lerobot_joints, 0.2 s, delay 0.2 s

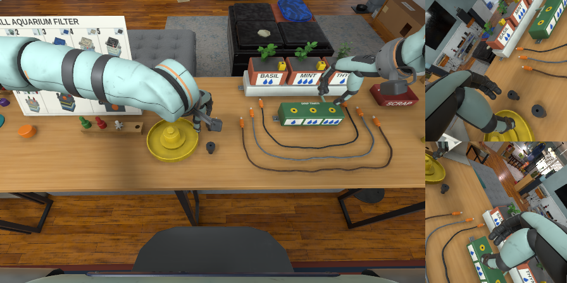R joints 76 97 -68 129 101 -58 44, 432 -267 228, 0 0 -100, 89 46 0, 25, tips 12 20 105, 20 58 106, 6 58 106. L joints 87 46 -79 127 80 -96 116, 415 27 160, 0 1 -100, -95 30 0, 44, tips 13 -11 105, 20 -67 105, 5 -68 105. Torso joints 353. Base. Head 0 54. Camera 105 0 543, 54 0 -84, 0 -100 0
{"right_j1.pos": 75.7, "right_j2.pos": 97.5, "right_j3.pos": -67.6, "right_j4.pos": 128.8, "right_j5.pos": 101.1, "right_j6.pos": -58.0, "right_j7.pos": 44.4, "right_grip.pos": 31, "right_thumb_x.pos": 12.5, "right_thumb_y.pos": 20.4, "right_thumb_z.pos": 104.6, "right_index_x.pos": 19.8, "right_index_y.pos": 57.8, "right_index_z.pos": 105.6, "right_middle_x.pos": 5.7, "right_middle_y.pos": 57.7, "right_middle_z.pos": 105.6, "left_j1.pos": 86.6, "left_j2.pos": 45.5, "left_j3.pos": -78.7, "left_j4.pos": 127.0, "left_j5.pos": 80.0, "left_j6.pos": -95.7, "left_j7.pos": 115.9, "left_grip.pos": 54, "left_thumb_x.pos": 12.7, "left_thumb_y.pos": -11.4, "left_thumb_z.pos": 104.8, "left_index_x.pos": 19.9, "left_index_y.pos": -67.5, "left_index_z.pos": 105.3, "left_middle_x.pos": 5.3, "left_middle_y.pos": -67.8, "left_middle_z.pos": 105.1, "t1.pos": 353.4, "forward.pos": 0.0, "left.pos": 0.0, "turn_left.pos": 0.0, "pan.pos": 0.1, "tilt.pos": 54.5}

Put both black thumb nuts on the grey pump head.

{"right_j1.pos": 75.6, "right_j2.pos": 97.5, "right_j3.pos": -67.6, "right_j4.pos": 128.8, "right_j5.pos": 101.1, "right_j6.pos": -57.9, "right_j7.pos": 44.3, "right_grip.pos": 31, "right_thumb_x.pos": 12.6, "right_thumb_y.pos": 20.0, "right_thumb_z.pos": 104.7, "right_index_x.pos": 20.5, "right_index_y.pos": 58.6, "right_index_z.pos": 105.5, "right_middle_x.pos": 5.7, "right_middle_y.pos": 57.8, "right_middle_z.pos": 105.6, "left_j1.pos": 78.5, "left_j2.pos": 38.3, "left_j3.pos": -83.2, "left_j4.pos": 121.9, "left_j5.pos": 67.5, "left_j6.pos": -94.4, "left_j7.pos": 117.5, "left_grip.pos": 54, "left_thumb_x.pos": 12.8, "left_thumb_y.pos": -11.5, "left_thumb_z.pos": 104.7, "left_index_x.pos": 19.9, "left_index_y.pos": -67.3, "left_index_z.pos": 105.3, "left_middle_x.pos": 5.3, "left_middle_y.pos": -67.4, "left_middle_z.pos": 105.0, "t1.pos": 353.4, "forward.pos": -0.1, "left.pos": 0.1, "turn_left.pos": 0.0, "pan.pos": -0.1, "tilt.pos": 54.4}
